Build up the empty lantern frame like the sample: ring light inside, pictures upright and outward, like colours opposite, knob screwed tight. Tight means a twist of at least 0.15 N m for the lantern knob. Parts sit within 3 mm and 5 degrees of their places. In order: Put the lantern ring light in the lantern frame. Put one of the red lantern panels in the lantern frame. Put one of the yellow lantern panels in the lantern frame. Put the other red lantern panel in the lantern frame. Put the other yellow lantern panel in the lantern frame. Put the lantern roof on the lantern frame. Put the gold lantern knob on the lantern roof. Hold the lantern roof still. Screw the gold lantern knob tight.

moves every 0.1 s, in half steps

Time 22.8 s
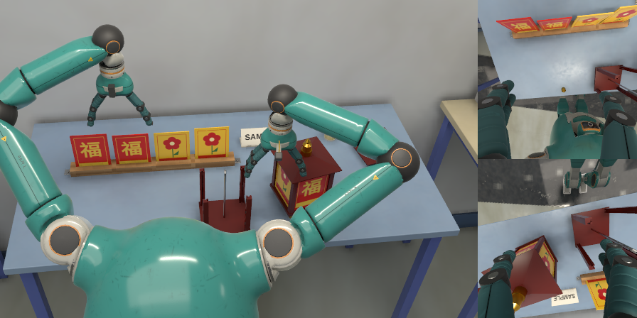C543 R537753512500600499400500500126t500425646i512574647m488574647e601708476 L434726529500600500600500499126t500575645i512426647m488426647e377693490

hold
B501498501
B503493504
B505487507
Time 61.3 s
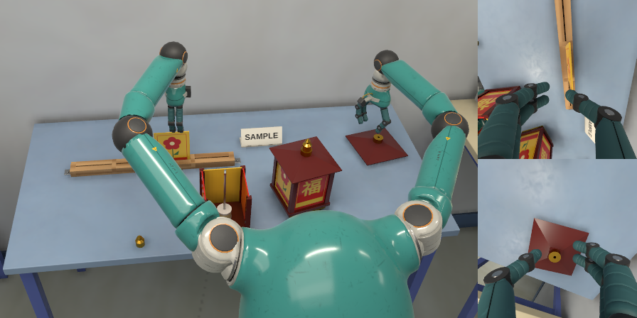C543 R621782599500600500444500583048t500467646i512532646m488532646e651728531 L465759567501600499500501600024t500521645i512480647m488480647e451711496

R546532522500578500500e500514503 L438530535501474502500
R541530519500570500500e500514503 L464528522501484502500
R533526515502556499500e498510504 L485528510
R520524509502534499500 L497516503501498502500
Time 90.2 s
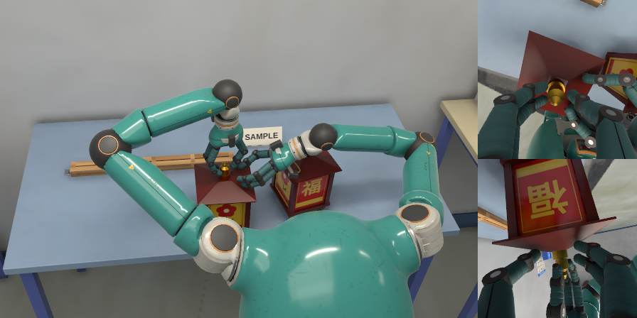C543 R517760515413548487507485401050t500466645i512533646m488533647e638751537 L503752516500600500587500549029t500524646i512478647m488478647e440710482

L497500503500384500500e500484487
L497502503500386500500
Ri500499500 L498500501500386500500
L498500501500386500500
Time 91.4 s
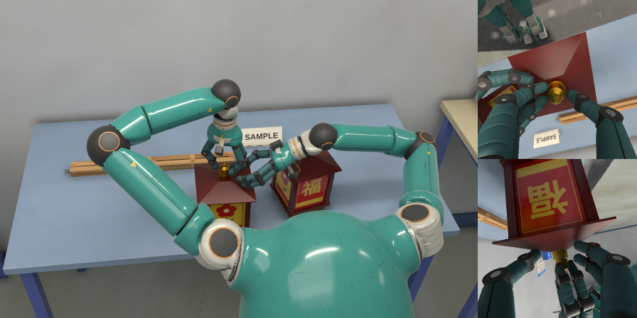C543 R517760515414549487507485401050t500466645i512533647m488533647e638751537 L503752515500600500401500515029t500524646i512478647m488478647e441702476

L498500501500462500500
hold
Ri500499500
L498502501500500500500
hold
Lt500495500i500505500m500505500
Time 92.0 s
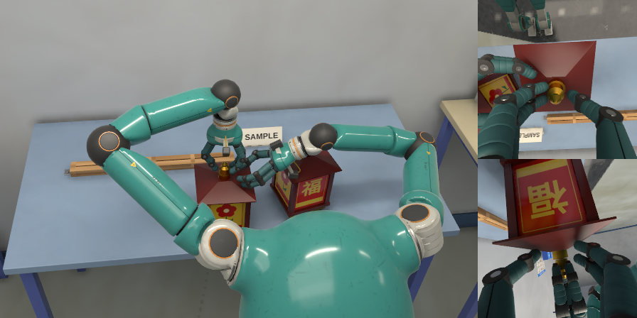C543 R517760515414549487507485401050t500466645i512533647m488533647e638751537 L502752515499600500400499498029t500524646i512478647m488478647e441702476

L498500501500506500500i500506500e501494494
L498500501500516500500t500494500m500505500
Ri500499500 L498500501500534500500t500494500i500501500m500506500
L500500503500554500500t500494500i500500499m500506500
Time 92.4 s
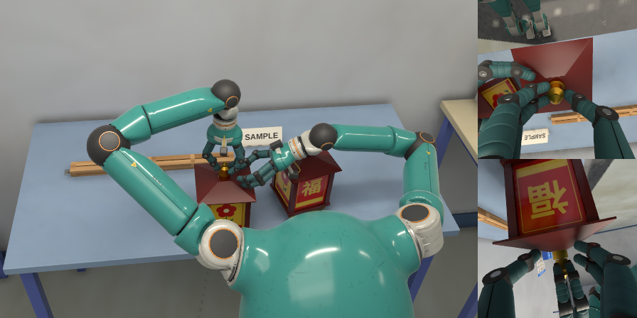C543 R517760515414548487507485401050t500466645i512533647m488533647e638751537 L502752515499600500401499511020t500518646i512481648m488482647e441702475

L500500503500580500500t500496498i500506498m500503499
L500502500500602500500t500492496i500511496m500506497
L500502500500614500500t500490495i500513496m500507496e498510507
L498500501500616500500m500508497
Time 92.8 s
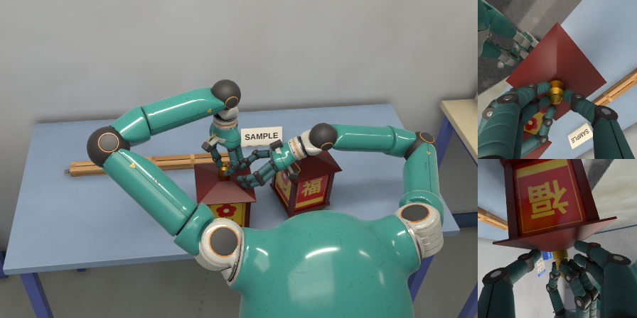C543 R517760515414548487507485401050t500466645i512533647m488533647e638751537 L503752516500600501431499572017t500517645i512482647m488484646e440704477

L498500501500616500500t500488495i500512496m500508497
Rt500498501 L500500500500614500500t500487495i500513496m500509497e500512510
L501500502498614501500t500486494m500510496
L501500502500616500500e501508507
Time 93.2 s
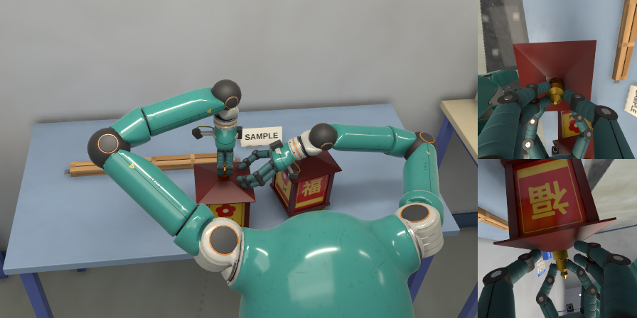C543 R517761515414549487507486401050t500466646i512533647m488533647e638751537 L503752516500600500509500600016t500516645i512482647m488484646e440707479

L498500501500616500500
L500498500500616500500
L501500502500616500500e499510508
L501500502500614500500
